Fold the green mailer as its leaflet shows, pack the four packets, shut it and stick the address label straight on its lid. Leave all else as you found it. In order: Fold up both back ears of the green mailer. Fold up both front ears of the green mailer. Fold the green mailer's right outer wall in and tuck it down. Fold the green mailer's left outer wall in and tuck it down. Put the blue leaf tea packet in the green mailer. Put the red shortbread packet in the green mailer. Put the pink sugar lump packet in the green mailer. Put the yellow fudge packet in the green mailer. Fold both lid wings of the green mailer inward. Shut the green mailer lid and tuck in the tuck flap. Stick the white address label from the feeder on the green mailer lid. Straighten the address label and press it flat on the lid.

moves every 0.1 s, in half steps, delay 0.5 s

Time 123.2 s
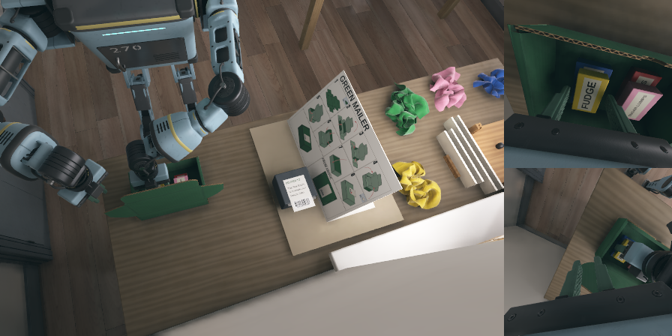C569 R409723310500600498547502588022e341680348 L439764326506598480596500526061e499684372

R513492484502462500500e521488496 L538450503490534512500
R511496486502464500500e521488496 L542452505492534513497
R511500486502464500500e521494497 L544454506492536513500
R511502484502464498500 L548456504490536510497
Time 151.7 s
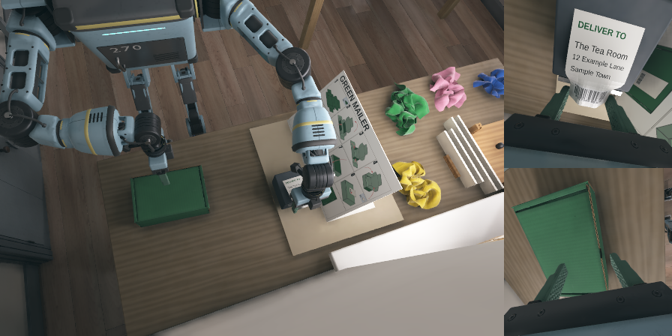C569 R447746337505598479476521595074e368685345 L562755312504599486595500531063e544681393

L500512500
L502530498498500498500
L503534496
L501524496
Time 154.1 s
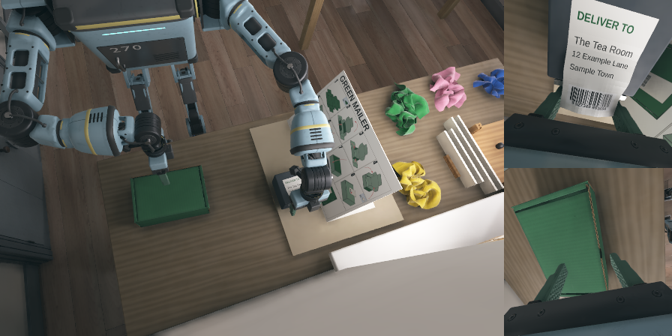C569 R447746338505598480476521595074e368685345 L563759312505599485595500531074e542684392

L500500502500500500490
L500502502500500500490
L500500500500500500490
L500500500500500500490
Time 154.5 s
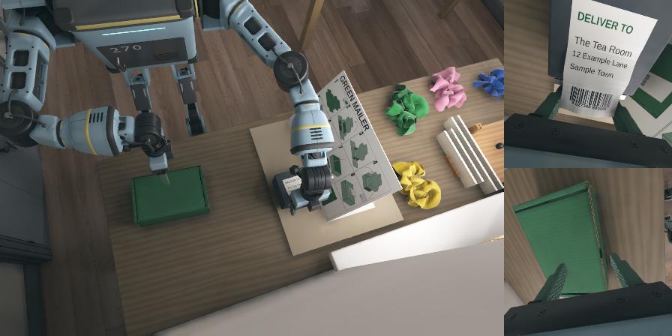C569 R447746337505598480476521595074e368685345 L563759312505599485595500531067e542684392

L500500500500500500490
L500500500500500500490
L500500500500500500490
hold
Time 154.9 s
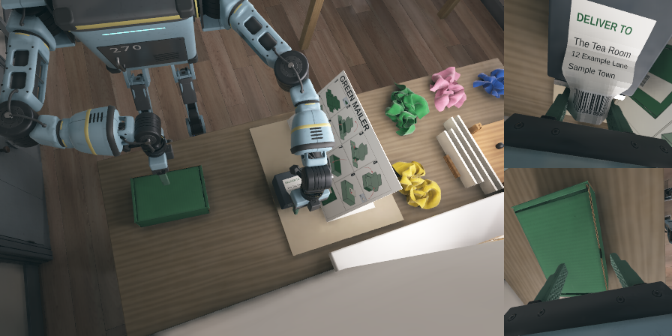C569 R447746337505598480476521595074e368685345 L563759312505599485595500531047e543683392

hold
hold
L500488498
L501474494
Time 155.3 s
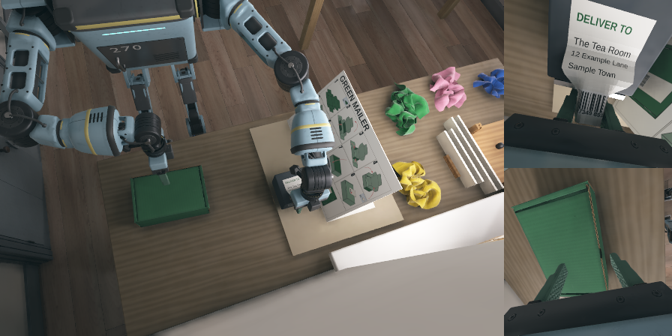C569 R447746337505598480476521595074e368685345 L563759312505599485595500531027e543683392

L501474494
L500488498
hold
hold
R474506496502500486500 L501474496
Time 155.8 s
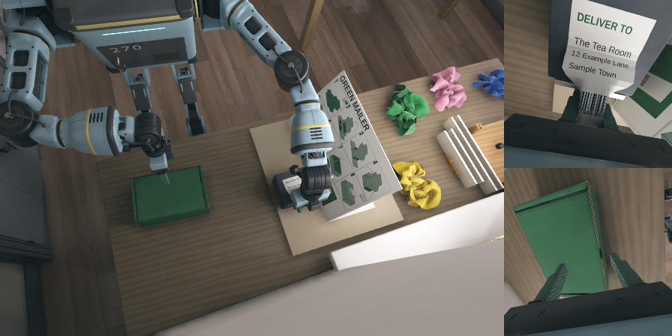C569 R447746337505598480476521595074e368685345 L563758312505599485595499531025e543683392

R447510491505502470500 L501448492500504500500
R429510488506502465500 L497450493502516498500
R429510488506502466500 L494466499505528497500
R437510489508502467500 L494478501505536495500e495484493
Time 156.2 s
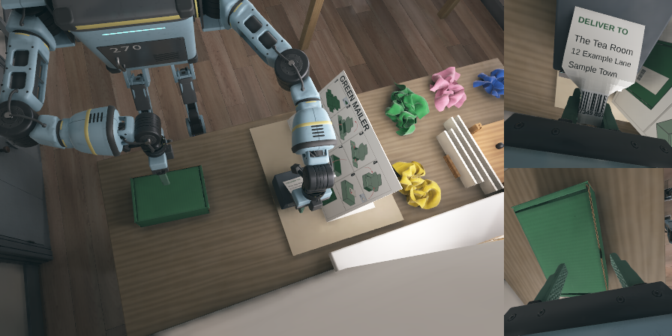C569 R447746337505598480476521595074e368685345 L563754311505599485595500531025e543682392

R447514491508500467500 L492480501505536495500e495482495
R461520493510500467500 L482480501505536497500
R474526498509500469500 L477482504507536497500
R488526498505500481500 L475484504505536497500
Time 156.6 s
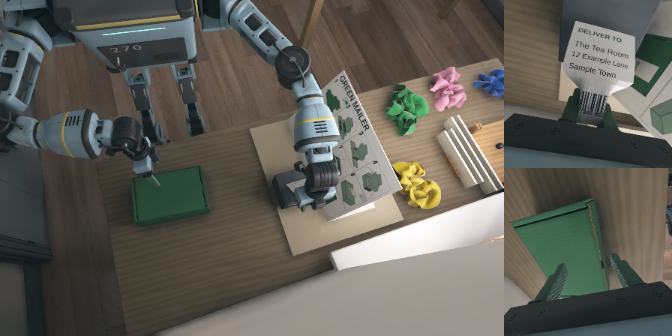C569 R438748336521596483481522596074e349689347 L563747310505599486596499526025e542678391

R496528499 L471488505505536497500
R502526500 L466488506505536497500
R502524500 L464488506505536497500
L461490505504536499500
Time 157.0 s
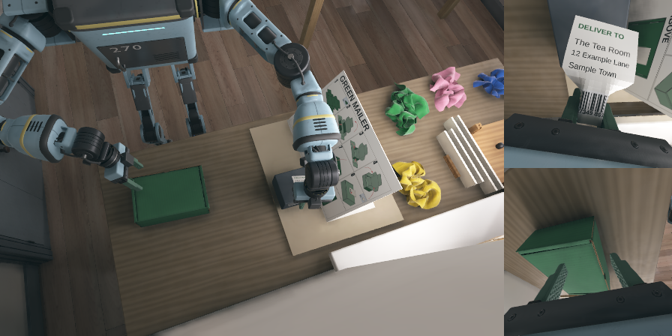C569 R426751334545589489487519597074e326695356 L560742310504599488600496499025e541675391

R500522502 L457494505506536499500e500488502
L455496504506536499500e498484502
R500522502506500503500e507500495 L450494506504536499500
L448496507504536499500
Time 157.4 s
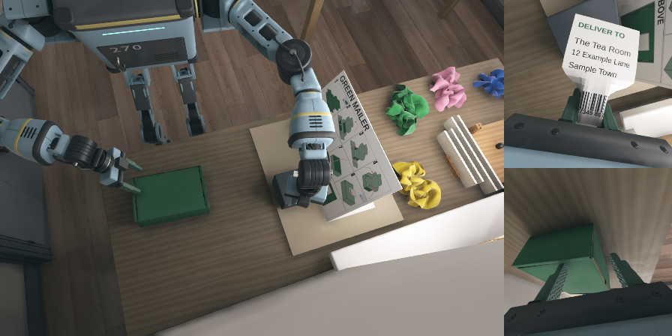C569 R425756333553584490488519598074e322698359 L554739311504600491596494471025e542673392

L448496507504536499500
L444498507504538499500
L442498506504538501500
L440500508506536501500
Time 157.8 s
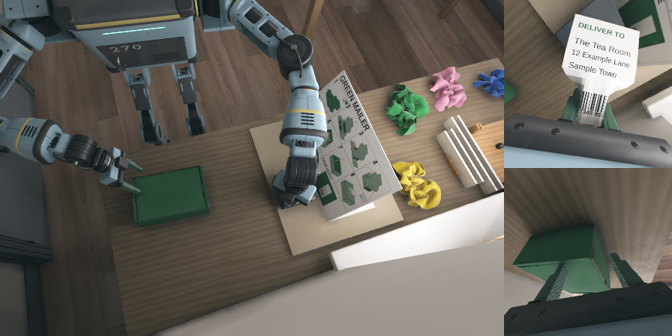C569 R425756333553584488489521597074e321699360 L545737313503600494584494446025e543670392

L442502508506536499500
L439504510504536501500e489492492
L442504508504534501500e487492492
L465502504502520500500e491492494
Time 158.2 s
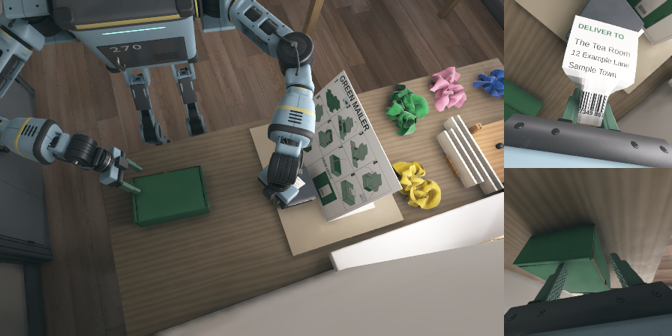C569 R425756333554583488489522597074e321698359 L533736315502600496565496424025e542668392

L490502500e498500498
L500500498500500500500
hold
L496502497500502500500
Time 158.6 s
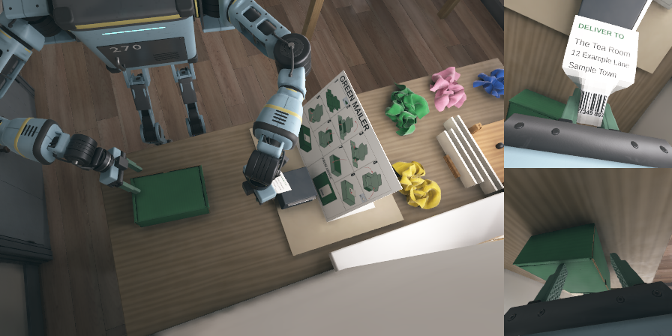C569 R425756333554583488489522597074e321698359 L519736317501600499542499409025e540667390

L474504500502516500500
L449506503504530501500
L436506507504536501500
L434508509504538501500e478498486
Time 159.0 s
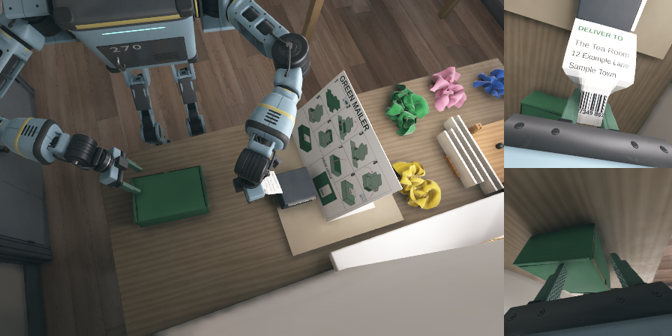C569 R425756333554583488489522597075e321698359 L515736318501600500533499406025e539667390

L433508511504538503500e476498484
L436506509504536503500e476502484
L435508511504536503500e473502481
L437510510504536503500
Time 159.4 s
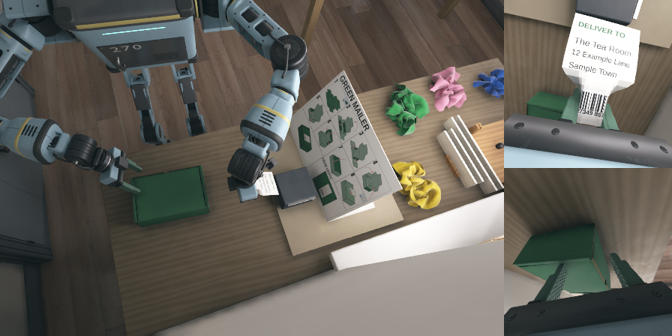C569 R425756333554583488489522597074e321698359 L509736319501600501522501402025e537667388

L437508510504536503500
L437510511504536503500
L439510510504536503500
L441512510503536505500
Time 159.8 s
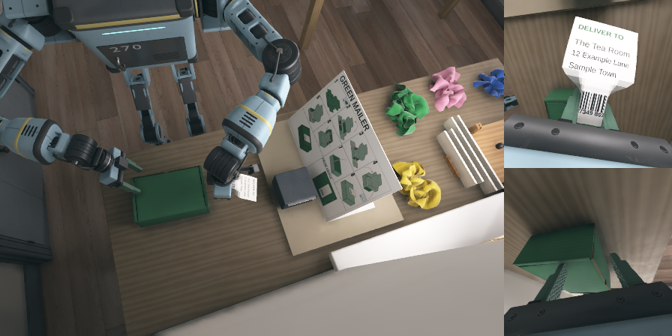C569 R425756333554583488489522597075e321698359 L494737322500600503493503400025e532667385

L444510509503536505500e468506484
L444510509503536505500e464504484
L446510507503536505500
L448512507503536505500
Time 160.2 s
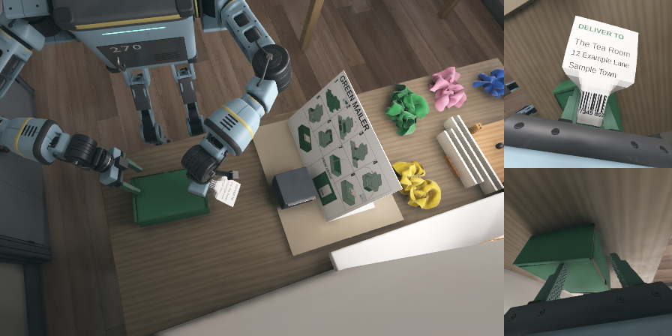C569 R425756333554583488489522597075e321698359 L480739324500600506466506406025e526669381

L452512508503536505500
L454510508503536505500
L456510507503536505500
L458510507501536504500
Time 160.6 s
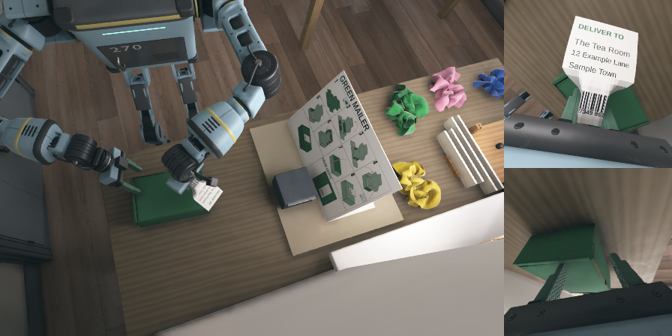C569 R425756333554583488489522597074e321698359 L467741327499600509441506419025e519670377

L464510506501536506500e473506491
L467512504503536507500e475506494
L471516505503536507500
L474522508503534507500
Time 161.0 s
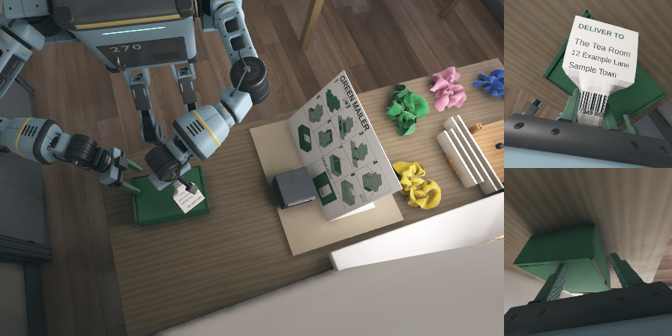C569 R425756333554583488489522597075e321698359 L456743329498599512421506439025e512674375

L485526506502520502500
L493532503
L500522502
hold
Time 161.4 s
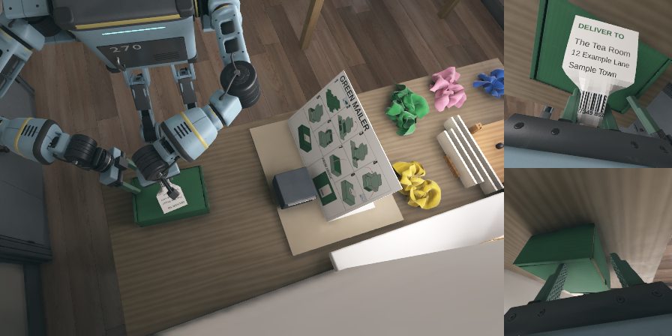C569 R425756333554583488489522597075e321698359 L448745331497599514407503463025e506675373

hold
L500502498
hold
hold
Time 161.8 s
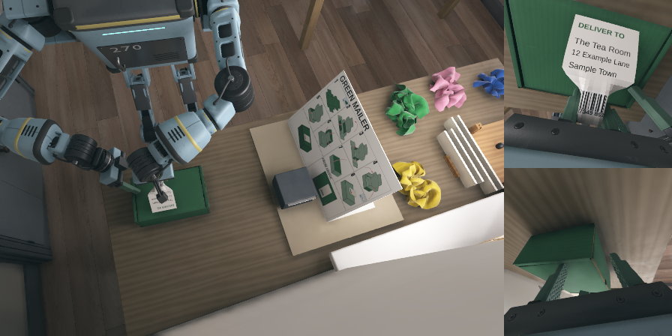C569 R425756333554583488489522597075e321698359 L444751332497599516402501479025e502680372

L501502496
hold
L501502496
hold
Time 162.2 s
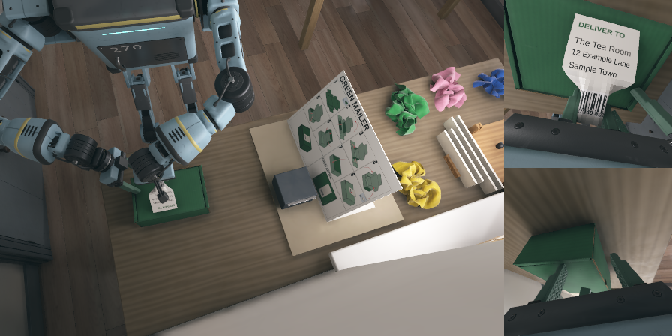C569 R425756333554583488489522597075e321698359 L444751333497599516402501479025e503680372

hold
hold
R500518502 L500516502
R500514502 L499528506
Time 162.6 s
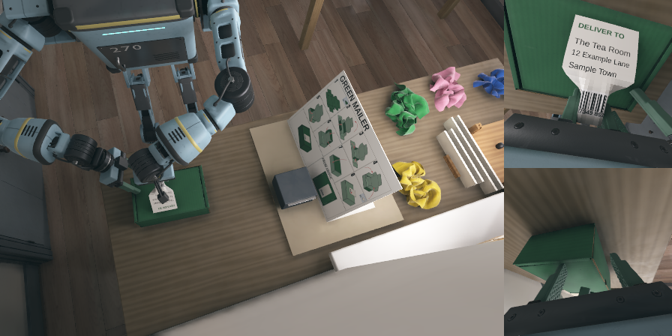C569 R425756333554583488489522597075e321698359 L444752332497599516402501479025e502680372

L501524506
L500512502500500502519
L500506502
L500504502500500500537
hold
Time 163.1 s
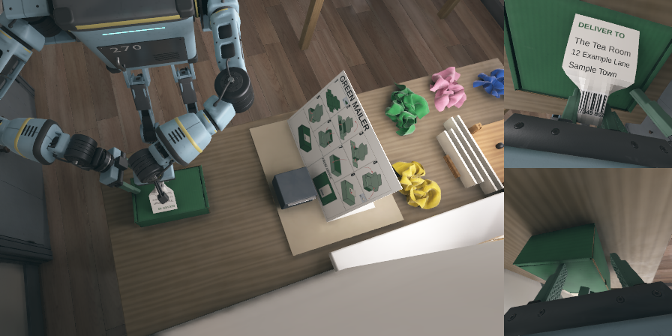C569 R425756333554584488489521597075e321698359 L444753332497599516402501479025e502681372

L500502502500500500514
L499502504
L500500502500500500507
L500500500
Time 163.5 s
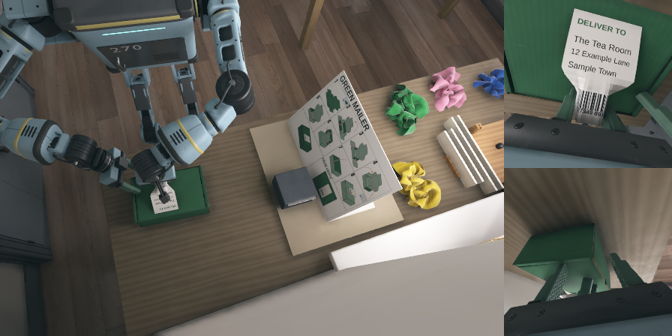C569 R425756333553584488489521597074e322698359 L444756334497599516402500479043e503683373

L500500500500500500510
L500498500
L500496498e496490499
L500494498
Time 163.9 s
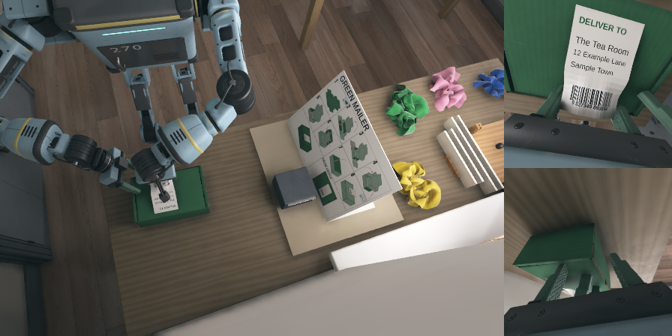C569 R425756333553584488489521597074e322698359 L444756335497599516402500479071e504683373

L500492498
hold
L500498498
hold
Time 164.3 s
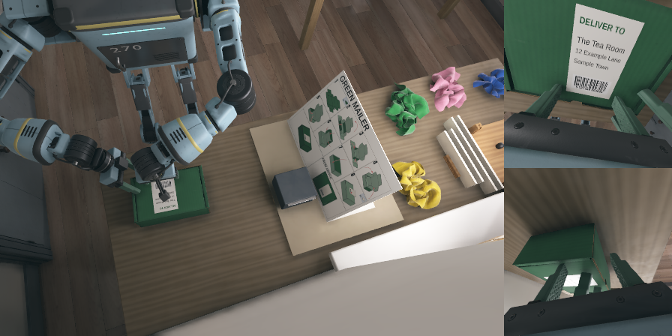C569 R425756333553584488489521597074e322698359 L444756335497599515402500479088e504683373

hold
L501504494496500499460
L502504490490500498460
L502504488487500496460
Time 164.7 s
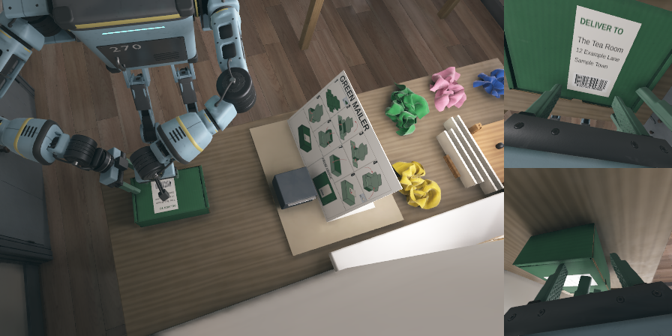C569 R425756333553584488489521597074e322698359 L444755335497599515402500479088e504681373

L502504488487500496460
L504506489488500498460
L504506489488500498468
L501506494
L500508500498500500500
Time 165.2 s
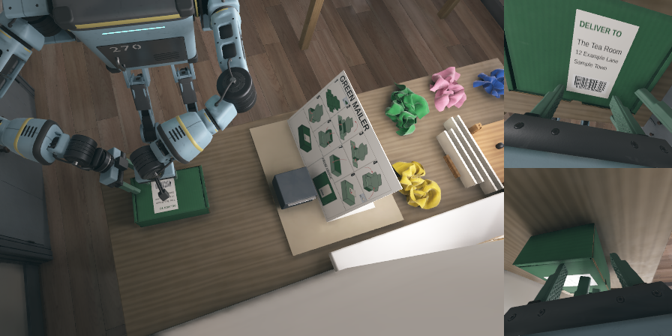C569 R425756333553584488489521597074e322698359 L444755334498599512402500479072e504681373

L500512500
L501512494
L503510480
L508508463
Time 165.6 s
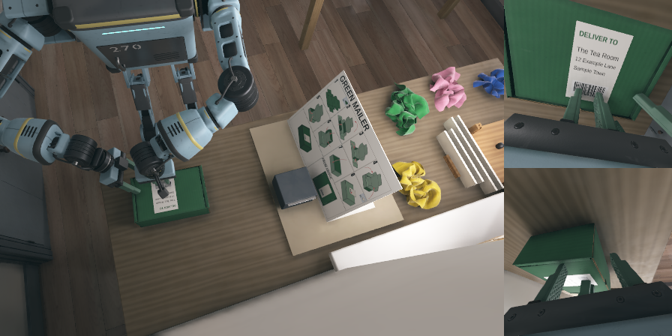C569 R425756333553584488489521597074e322698359 L444756332500600502402500479015e505679373

L513508445
L515508438e472508495
L518508432
L520506432
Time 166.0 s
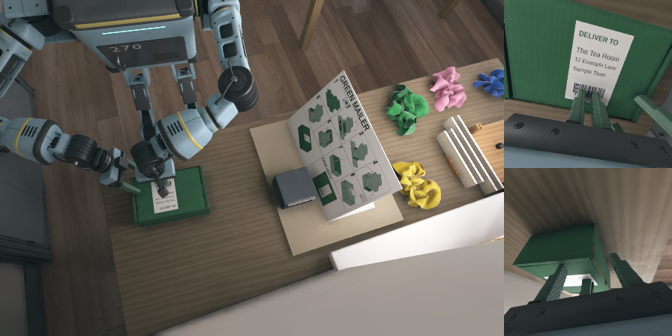C569 R425756333553584488489521597075e322698359 L444757332500600501402501479012e505680373

L518506440
L512508455498498500536
L510508475
hold
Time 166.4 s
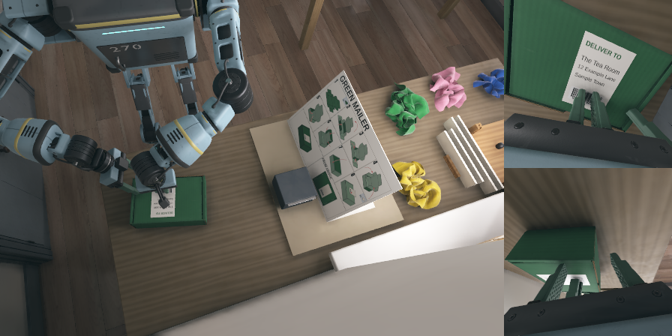C569 R425756333554584488489521597075e322698359 L446757323500600502402500479011e500681372

L499508496
hold
hold
L493508503
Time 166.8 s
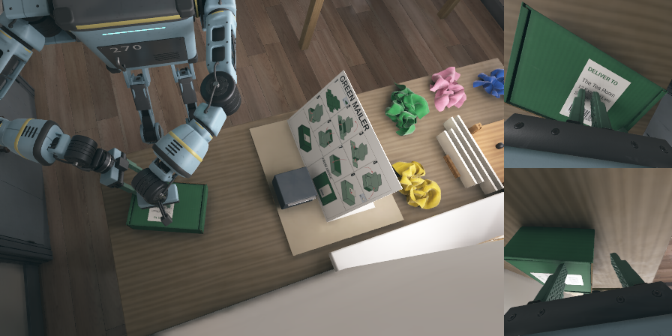C569 R425756333554584488488521597075e322698359 L449756311500600502402500479018e493684371

L489508516
L484508534
L483510554e534488504
L483510566
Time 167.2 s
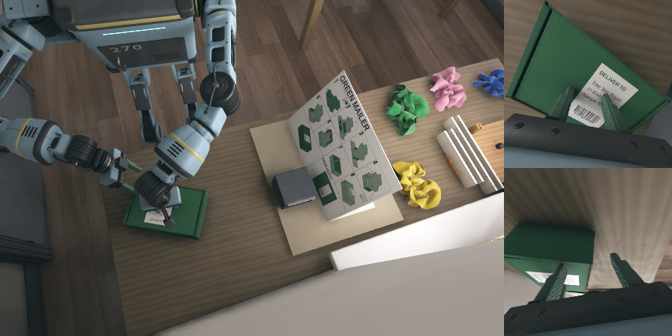C569 R425756333553584488489521597075e322698359 L450756310500600501402500478047e493684371

R499514504 L484510570
L482510568504502499500
L484510560
L487510551
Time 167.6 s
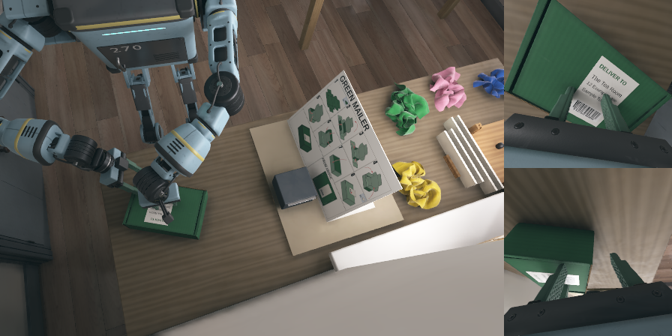C569 R425756333553584488489521597075e322698359 L449757314500600500403500477048e495684371

L493508531
hold
hold
hold
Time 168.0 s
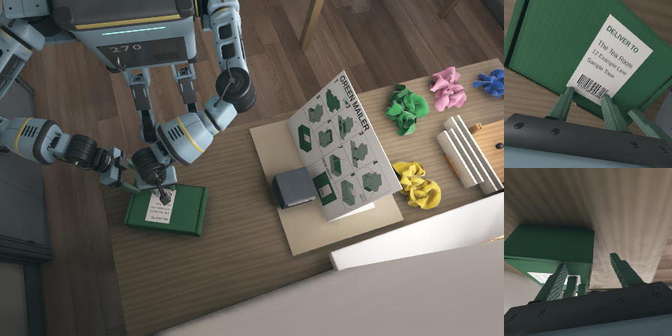C569 R425756333553584489489521597074e322698359 L445757327500600499403500478047e503681373

L497496506e496490499
L497486504504504499464
L502484486502514500500
L506496475500524500500
L507504471500528500500
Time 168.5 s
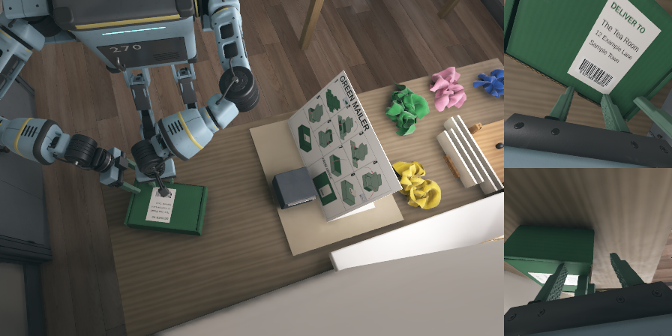C569 R425756334553584489489520597074e322698359 L444757332500600499403500478048e506680373

L507504471500528500500
L507502469500528500500
L505506472500528500500
L503514482500516500500
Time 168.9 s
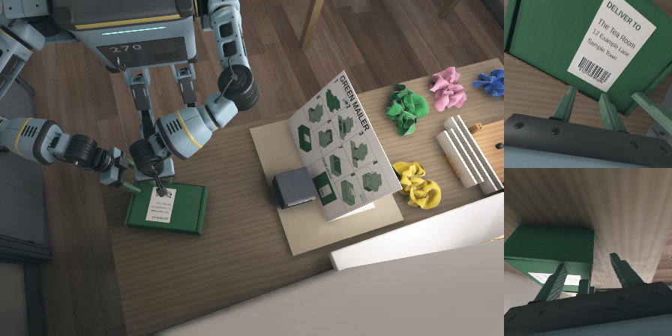C569 R425756334553584489489520597074e322698359 L444755331500600501402500482033e505678373

L503522492500504500540
L502516498
L504514499
hold
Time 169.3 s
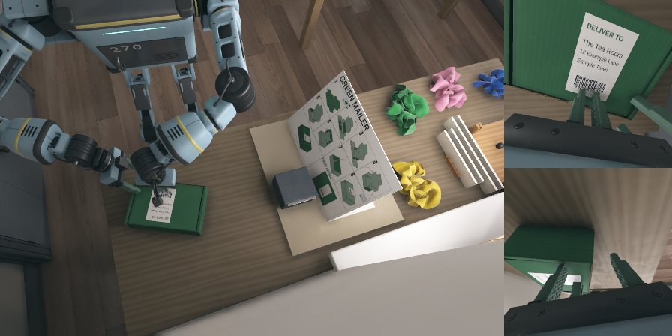C569 R425756334553584489489520597074e322698359 L446755325500600501400500504012e503680372

hold
hold
L515512496502498498496
L515498496
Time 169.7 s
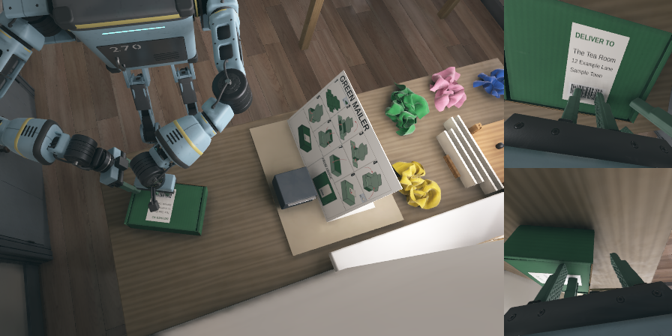C569 R425756333553584489488521597075e322698359 L445757323499600500401499512032e501682372

L511486494500498498466e502484498
L501486472500500500500e480488497
L494500454
L494516466
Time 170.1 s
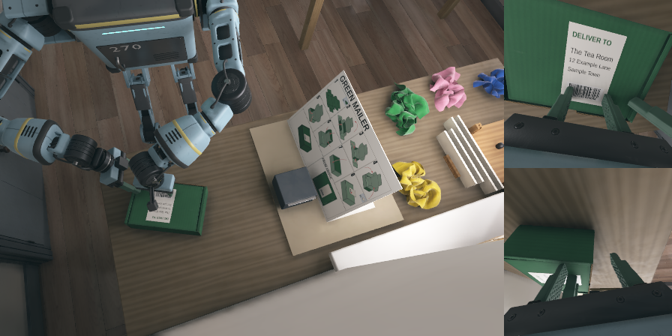C569 R425756333554584489488521597075e322698359 L444757323499600500401499512051e501682372

L498524487500500500540
L501516496
L504514499
hold
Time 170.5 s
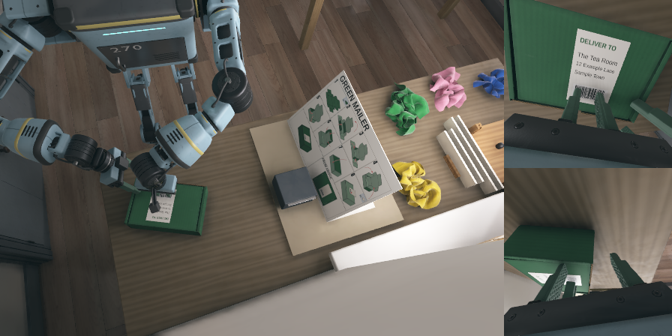C569 R425756333553584489488521597074e322698359 L446755321501600501401501512018e500680372

hold
hold
L515512496500498498496
L515498496
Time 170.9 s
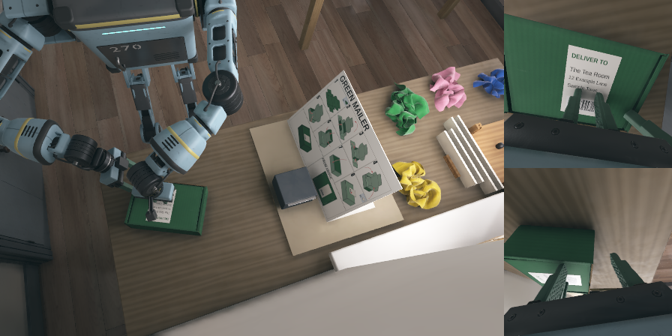C569 R425756333553584488488521597075e322698359 L444756317500600501401499513030e494683371

L509486493502498500466
L499486471
L494500452
L496516465
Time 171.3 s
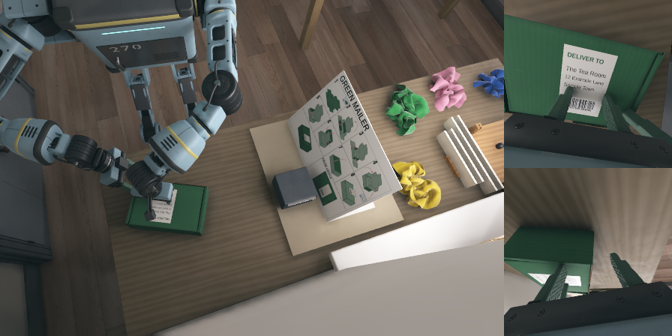C569 R425756333553584489488520597075e322698359 L444757317500600500401500513051e494683371

L498524487500500500540
L500518498
hold
hold
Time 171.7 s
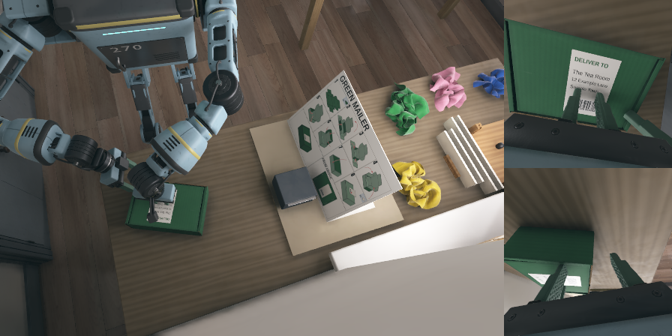C569 R425756333553584489488520597074e322698359 L446754314500600501401500512018e493683371

hold
hold
L519512495500498498496
L517500495494498499500
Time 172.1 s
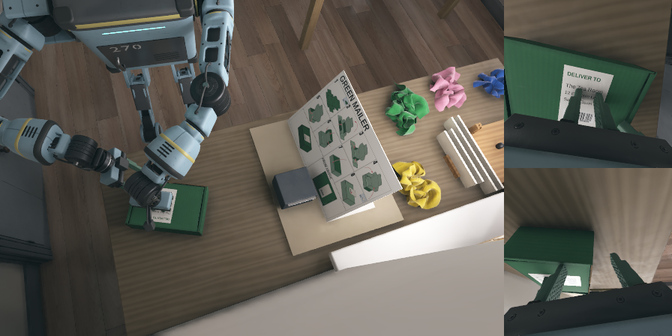C569 R425756333553584489488520597075e322698359 L443756310499600501401499512029e486685371

L510486490488498500467
L498484463477498502500
L492494440471500503500e492492499
L494514454481500503500
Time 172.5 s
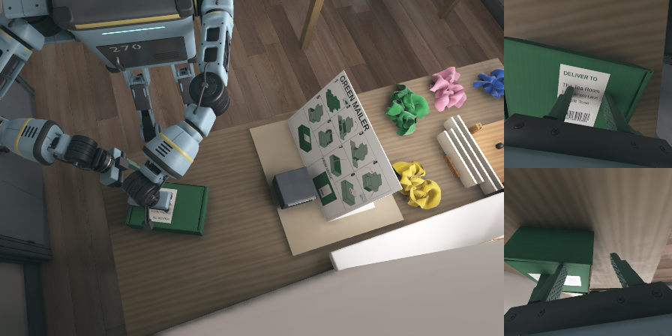C569 R425756333554584489488520597075e322698359 L443756310499600500401499513051e486685371

L497522483494500501540
L500518498
hold
hold
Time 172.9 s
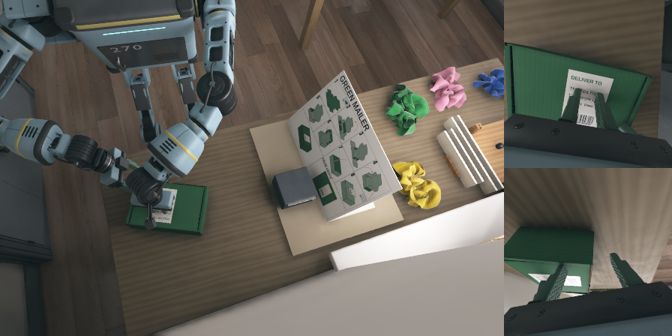C569 R425756333553584489488520597074e322698359 L445754306499600490401500511018e490683371

hold
hold
hold
hold
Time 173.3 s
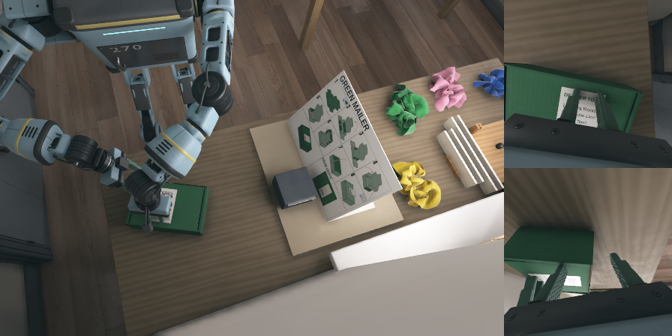C569 R425756333553584489488520597075e322698359 L442756300497598482401500512034e487684371

L521500496501498504500
L525488496501498508490
L514488498
L500500500
L498518500
